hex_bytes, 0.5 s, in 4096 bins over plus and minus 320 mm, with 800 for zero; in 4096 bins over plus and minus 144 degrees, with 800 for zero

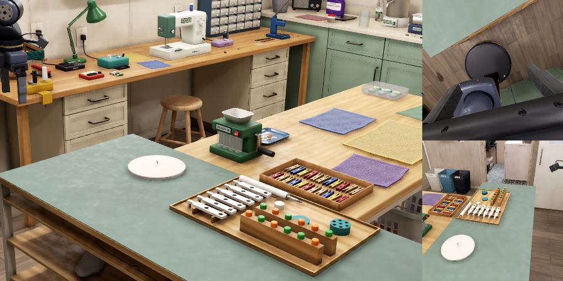R -514 501 1659, 0 100 0, 60 0 -80, 110. Base. Camera 869, 1 35 94, 100 -4 0

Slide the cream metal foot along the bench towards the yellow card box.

8047FE80180080080000092B603868
